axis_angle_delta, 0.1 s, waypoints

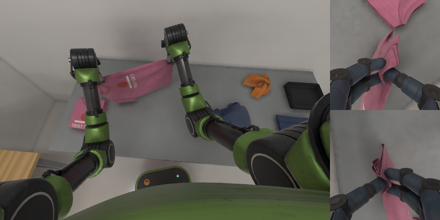R 680 -144 282, 8 1 -100, -99 7 -7, 0, tips 0 -6 141, 12 8 144, -12 7 144. L 618 221 282, 8 2 -100, 93 36 8, 0, tips 0 6 142, 12 -7 144, -12 -7 144. Base. Camera 96 -11 902, 43 -8 -90, -18 -98 0

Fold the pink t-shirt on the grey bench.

right position: -1.5 -0.3 -1.3; rotation: 0.43 -0.86 -0.26 1.3; thumb: 0.0 1.7 -1.0; index: 0.0 -1.5 -0.7; middle: 0.0 -1.4 -0.7
left position: -1.5 -0.3 -1.3; rotation: 0.27 -0.96 0.03 0.8; gripper: 0.1; thumb: 0.0 -1.7 -1.0; index: 0.0 1.4 -0.7; middle: 0.0 1.5 -0.7
base: 0.1 -0.1 0.0
